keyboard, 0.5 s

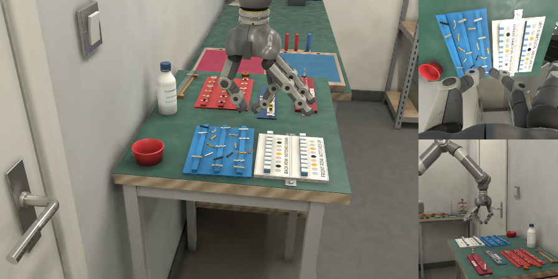R 88 397 873, 0 100 0, 96 0 -27, 7, tips 0 -19 175, 30 124 158, 0 12 177, -30 124 157. Base. Camera 536, 0 49 87, 100 1 0

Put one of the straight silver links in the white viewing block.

> a2 f63 w56 q12 x7 thumb 0 -2 2 index 0 2 -1 middle 0 8 3 ring 0 4 -4
